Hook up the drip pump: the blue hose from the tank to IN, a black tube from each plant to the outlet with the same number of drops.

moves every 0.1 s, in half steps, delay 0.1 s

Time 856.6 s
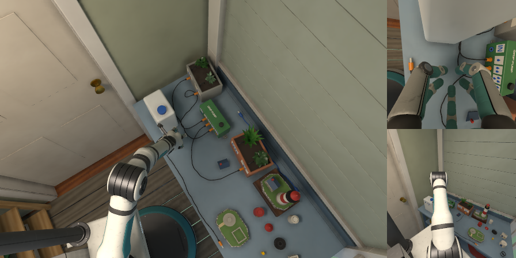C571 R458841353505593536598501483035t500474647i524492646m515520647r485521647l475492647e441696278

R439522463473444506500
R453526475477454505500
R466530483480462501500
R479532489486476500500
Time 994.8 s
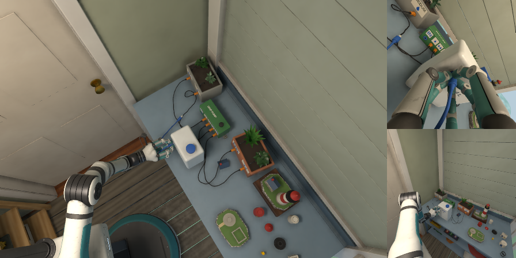C571 R457828344587522544545504411010t500488645i515495643m505514646r493510643l491496643e398720275

R506496501539498522500
R506496501539498522500
R506496501541500524500
R506496501541500524500
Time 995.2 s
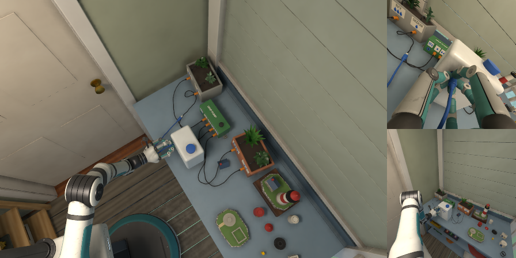C571 R457827344583523551542537417010t500488645i515495643m505514646r493510643l491496643e400718274

R506496501541500522500
R508496501539500522500
R508496501532500519500
R506498501506500503500
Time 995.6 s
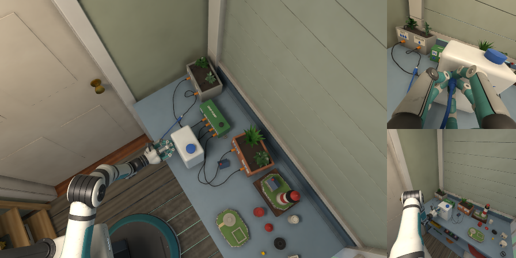C571 R457827344579521558534564431010t500488645i515495643m505514646r493510643l491496643e402718274

R506498501478500485500
R506498501463500478500
R508498501459502476500
R508498501459502476500
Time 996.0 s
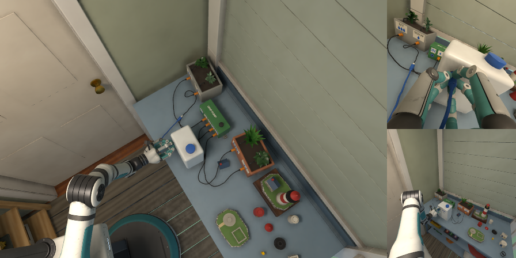C571 R457827344582522553541542419010t500488645i515495643m505514646r493510643l491496643e401719274

R508498499459502476500
R508498499459500476500
R508498499463500478500
R508498497476502486500
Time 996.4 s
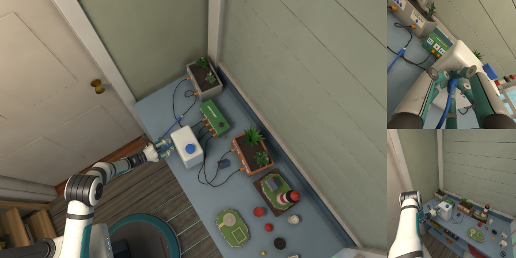C571 R457828344585522547545513412010t500488645i515495643m505514646r492510643l491495643e399720275

Rm487466472r517482482l524511480
hold
hold
hold
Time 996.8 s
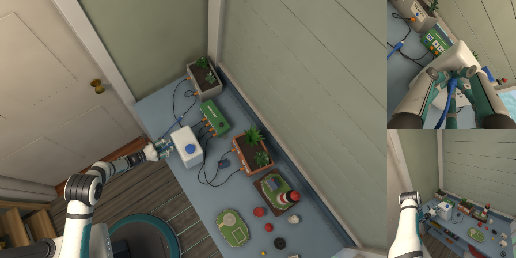C571 R457828344587522545545505411010t500488645i515495643m505513646r493510643l490495643e399720275

R508498501485504492500
R506498503474508486500
R506498501494506497500
R506498501524502514500
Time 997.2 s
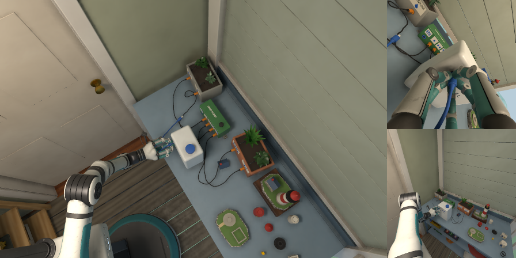C571 R457828344589522540542494409010t500488645i515495643m505514646r493510643l491496643e397722275

R508498499539500522500
R508498499543500522500
R508498499545500525500
R508498497545500525500
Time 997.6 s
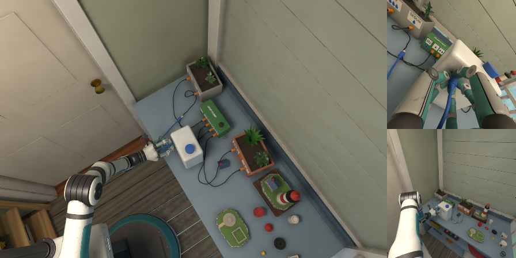C571 R457828345585523547540531414010t500488645i515495643m505513646r493510643l490496643e399720275

R508498497545500523500
R510498497543500522500
R510498497539500522500
R510498497532500517500
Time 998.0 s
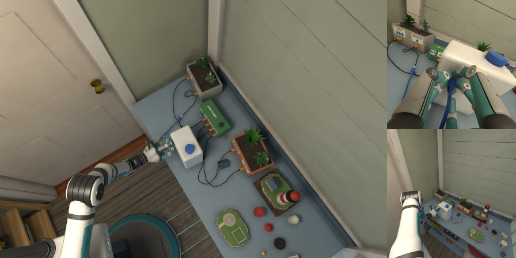C571 R457827345581521555532562428010t500488645i515495643m505513646r493510643l490496643e401719274

R508498497506500503500
R508500499476502486500
R508500499461502478500
R508500497457500478500
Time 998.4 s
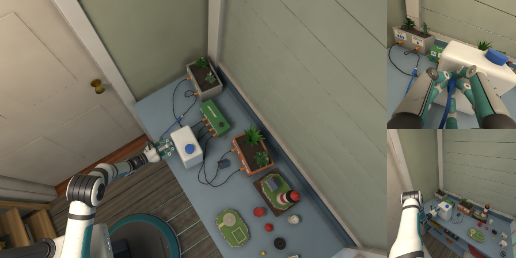C571 R457827345582521553534556424010t500488645i515495643m505513646r493510643l490496643e401720274

R508498497455500477500
R510498499453502475500
R510500499453502475500
R508500497455500477500
